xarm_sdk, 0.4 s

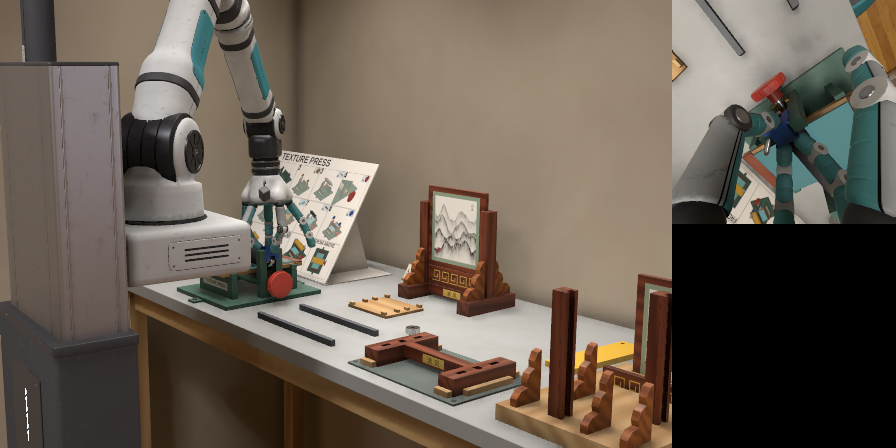R 434 318 118, 0 -5 -100, -7 100 -5, 24, tips 0 -21 147, 89 -29 145, 11 16 147, -11 16 146, -89 -29 145. Base. Camera -514 -1349 494, 55 82 -17, 83 -56 0
arm.set_servo_cartesian([434.5, 317.6, 117.9, -177.3, -0.3, -176.0])
arm.set_gripper_position(127)
arm.move_thumb(0.0, -20.9, 146.7)
arm.move_index(88.6, -28.7, 145.0)
arm.move_middle(10.7, 15.9, 146.8)
arm.move_ring(-11.0, 15.8, 146.2)
arm.move_little(-89.0, -28.8, 145.3)
base.move(0.0, 0.0, 0.0)

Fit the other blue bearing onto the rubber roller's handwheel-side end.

arm.set_servo_cartesian([434.5, 317.6, 118.0, -177.2, -0.3, -176.0])
arm.set_gripper_position(174)
arm.move_thumb(0.0, -25.8, 146.7)
arm.move_index(94.1, -30.7, 142.0)
arm.move_middle(15.1, 20.4, 146.7)
arm.move_ring(-14.9, 19.4, 146.2)
arm.move_little(-94.5, -30.8, 142.4)
base.move(0.0, 0.1, 0.0)
